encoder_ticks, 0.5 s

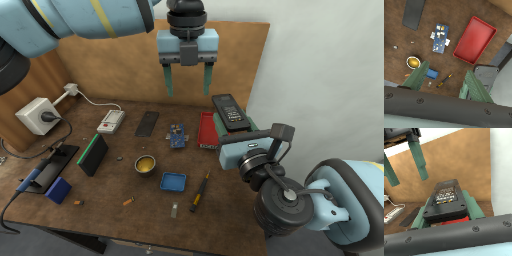R joints 113 34 -98 132 -19 -80 -86, 544 -36 147, 94 34 1, 34 -94 0, 52. L joints 142 16 -86 75 103 -102 73, 573 66 195, 0 0 -100, 21 -98 0, 72. Torso joints 267. Base. Head 8 45. Camera 236 11 410, 70 10 -71, 14 -99 0
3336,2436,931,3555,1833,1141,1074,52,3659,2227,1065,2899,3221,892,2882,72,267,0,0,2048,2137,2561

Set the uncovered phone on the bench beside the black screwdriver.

3335,2435,929,3553,1831,1142,1075,42,3664,2079,1059,2822,3234,916,3033,72,268,0,0,2048,2137,2561
